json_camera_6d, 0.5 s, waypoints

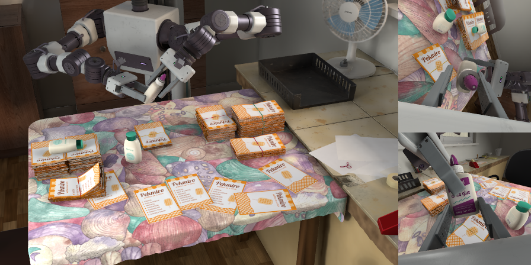R -164 -120 1713, 86 42 -30, -44 29 -85, 54. L -148 -138 1696, -69 71 14, -70 -70 13, 49. Camera 902, -2 -86 -50
{"right": {"position": [-0.164, -0.120, 1.713], "rotation": [0.271, -0.859, -0.434, -0.438, 0.291, -0.851], "gripper": 0.054}, "left": {"position": [-0.148, -0.138, 1.696], "rotation": [-0.196, 0.009, -0.981, -0.697, -0.704, 0.133], "gripper": 0.049}}

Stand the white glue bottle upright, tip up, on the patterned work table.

{"right": {"position": [-0.164, -0.120, 1.713], "rotation": [0.269, -0.860, -0.434, -0.438, 0.292, -0.850], "gripper": 0.045}, "left": {"position": [-0.148, -0.138, 1.696], "rotation": [-0.196, 0.010, -0.981, -0.697, -0.705, 0.132], "gripper": 0.021}}
